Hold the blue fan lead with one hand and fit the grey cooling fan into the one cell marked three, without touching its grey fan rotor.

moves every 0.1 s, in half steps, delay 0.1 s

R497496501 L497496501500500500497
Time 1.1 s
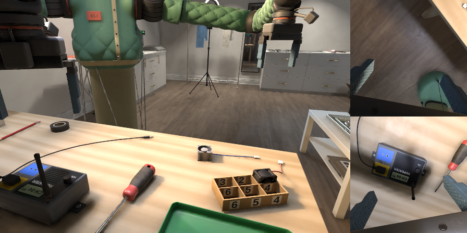C521 R440533333500600500597500525110e326482389 L585524420500600500403500475110e604482545

R511488500497510503500 L495498496500506500500
R535474498494528506496 L490500488499516502492
R565458498486548510500 L485504477501528504500
R585450499481564512497 L482506468500536506495
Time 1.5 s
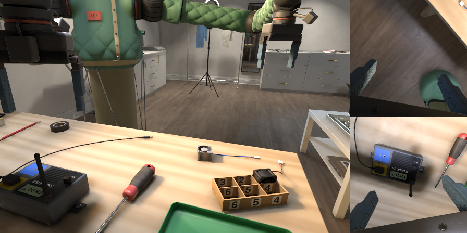C521 R445530333497600497599504512106e329481388 L583524418499600500402499482102e604482543

R599450502475574510500 L477510464499540508500
R602456507471576504497 L475512463499542508495
R593468512469574497500 L476512466497542508500
R592474516469574493497 L474512465497542508495
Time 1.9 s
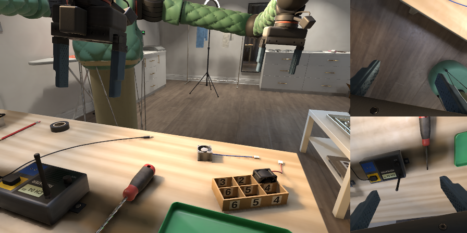C521 R465522333486598484592507460100e350474386 L580528410493600501401493511092e602486535

R590484522466572488500 L474514465497540508500
R590492526464570483500e602520511 L475516463495540507495
R585502529465568479500 L479518465495540507500
R584506532465568474495 L477520464495542507496
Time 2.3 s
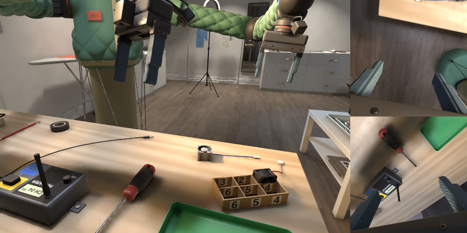C521 R487520338483593467554481418097e373476387 L575532401487599502411488543082e600492525

R577512534461566471500 L477524464495542509500
R573520539461564467497 L477524464493542508495
R568524542462560463500 L476524466493540508500e482522451
R565528545464558459500e565528521 L476526466493540508495
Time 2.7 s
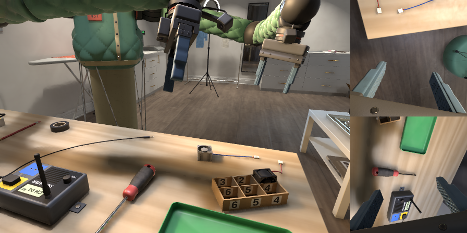C521 R503524345484586451506451413089e385482390 L570538394482598503429485568073e597496518

R559534549462556457500e557512518 L477528464493540508500
R553536547461556454495e560496517 L479532465491540507495
R549542552463554450500e558486517 L475534463491540507500
R543544552463550448500e560480517 L479534465491538507495
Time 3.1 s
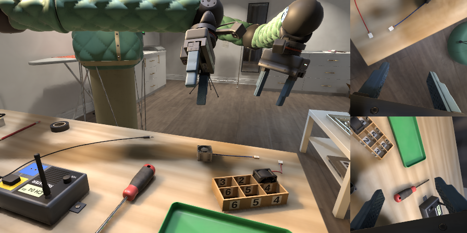C521 R514531353487576436461437433084e392482393 L567544387477597503449485585063e594499512

R536548553463546444500e562478518 L477536464491540507500
R531552556462546441495e562482522 L477538464488540509495
R523552555463542442500e567482526 L477538464488540509500
R516554557464540440497e572482530 L477540464488540509495
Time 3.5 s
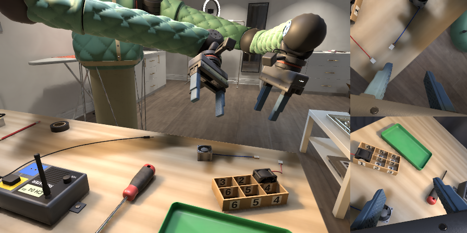C521 R522543365491559420418450473079e405475396 L562554378472596504480490597053e589505503

R509558558461536437500e569506533 L475542463488540509500
R502562558459534436500e567524537 L476544466488538509500
R496554552465528445500e555536535 L481536470489532507500
R493540542471520456500e549536530 L485530477490524505500
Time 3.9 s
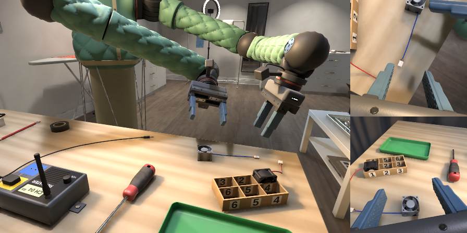C521 R523555375492541409402483501076e414475401 L558562372467594505504496600048e585508497

R493522525482512472500e530524522 L490514486493514502500
Re521516514 L493504495497506501497
L497496501
hold
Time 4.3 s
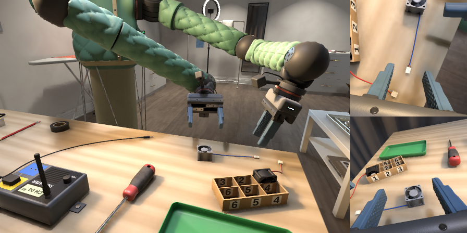C521 R522559379491532406400500509076e420478404 L557565369466594505514500599048e583511493

R497496501501500498500
hold
hold
hold
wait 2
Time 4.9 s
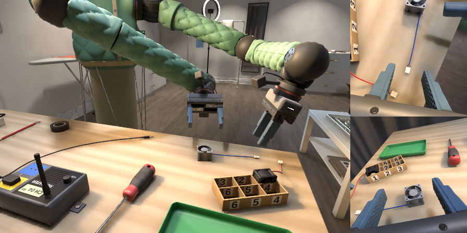C521 R522559380492533406400500509076e420478404 L557566369466594505513500599045e583511493

R497494503 L497492503
R495492502
hold
hold
hold
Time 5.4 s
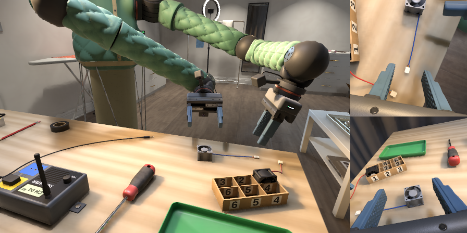C521 R522559380492533406400500509076e420478404 L557565369466594505513500599045e583511494

R496522492500498500490 L479514505499500496490
R495546483499496502484 L460532511499500491479
R495556479499496502500 L450544514498500489500
R496544482500496500500 L458540510498500489490
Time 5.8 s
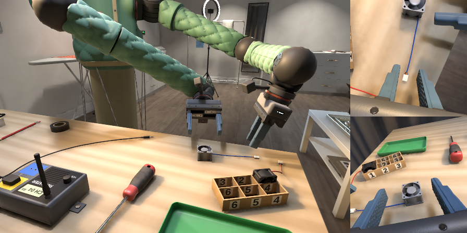C521 R522565377493532406400499507062e420481404 L552570370469595504513500599024e582513494

R496534488 L467534509499500491500
R496522492 L479524505499500496497
R496516492 L488518504
R496512492 L490514503
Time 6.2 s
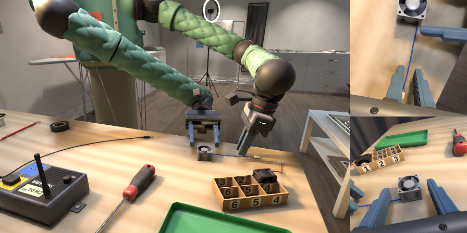C521 R522572374494533406400500506060e420485405 L546577372474597504513500599016e581516495

R497508497
L497500501
hold
R497496503500500500469 L497496501
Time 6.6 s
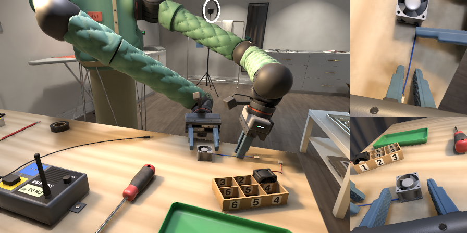C521 R521574373494533406400500506060e420487405 L546579372474597504513500599016e581517495

R497496501
hold
hold
hold
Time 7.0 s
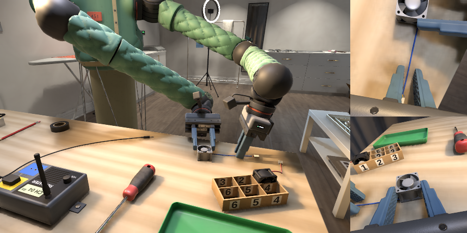C521 R521574373494533406400499506039e420487405 L546579372474597504513500599016e581517495

hold
R497494501503500499500
R497486501515498499500 L497496501
R498476499530496500500
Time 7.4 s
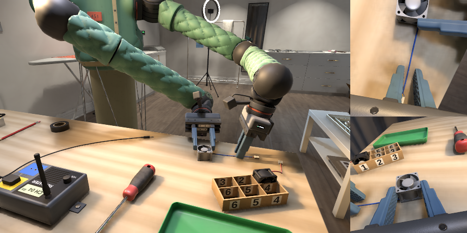C521 R521574373494534406400500506039e420487405 L546579372474597504513500599016e581517495

R497468497540496502500e470474478 L495496502
R497464497542496502500e467478480
R496468499540496502500e468488482 L495496502
R496474499538496501500
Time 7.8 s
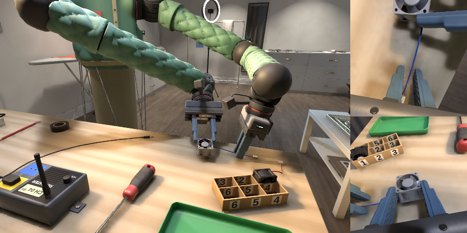C521 R521568373496558419400497503039e412481400 L545579372474597504513500599016e581517495

R498482499523498500500
hold
hold
R499496502500500500500 L497496501500500500484
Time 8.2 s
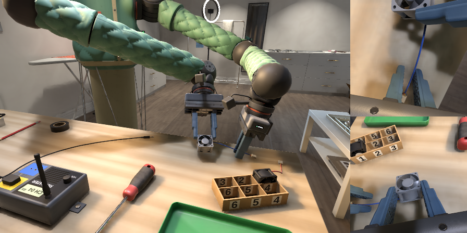C521 R521566372497569428400497501039e407479397 L545579372474597504513500599016e581517495

hold
hold
hold
hold
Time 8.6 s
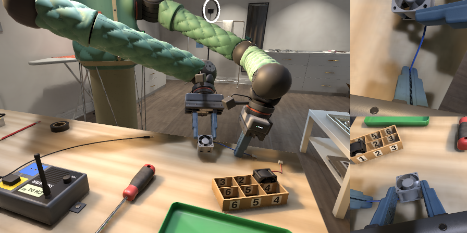C521 R521566372497569428400497501039e407479397 L545579372474597504513500599001e581517495

hold
hold
R498494499515498501500 L496490505501496504500
R498492499529496502500 L495484507500494511500
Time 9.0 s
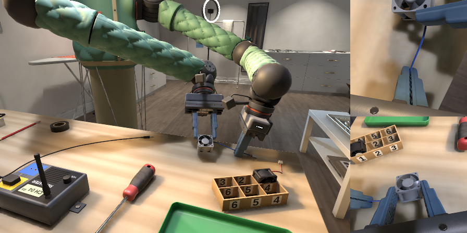C521 R521566372497571430400496500039e406479397 L545578372473596504513500599001e581517495

R497492497538496501500 L495482509500492513500
R497496497538496501500 L494486511502490513500
R498498495538496501500 L494488511501488515500
R499498497538496501500 L496488511501486515500
